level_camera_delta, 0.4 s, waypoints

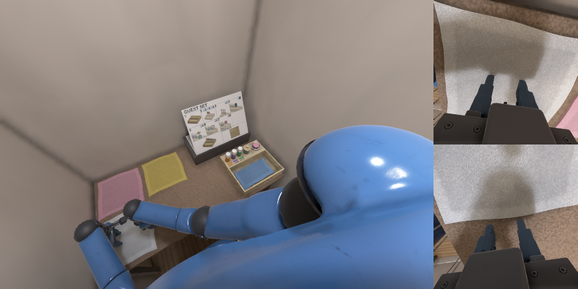R -338 865 183, 0 100 0, -49 0 87, 38. L -484 867 106, 0 100 0, -49 0 87, 40. Base. Camera 911, 0 77 63, 100 0 0

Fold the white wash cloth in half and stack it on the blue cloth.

R502500501500500500500 L502499501500500500500 B510551500
